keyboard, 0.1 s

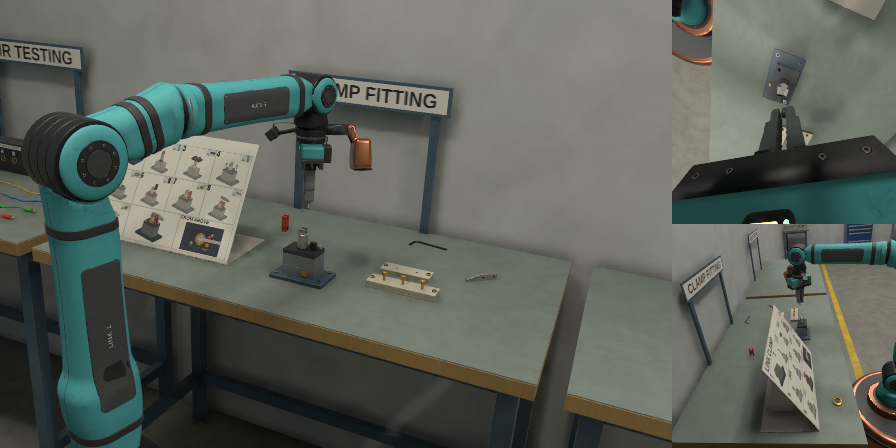R -37 424 1374, 1 100 0, -13 0 99, 8. Camera 1482, 2 34 94, 100 -5 0

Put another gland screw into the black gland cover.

> a6 f19 s1 x8
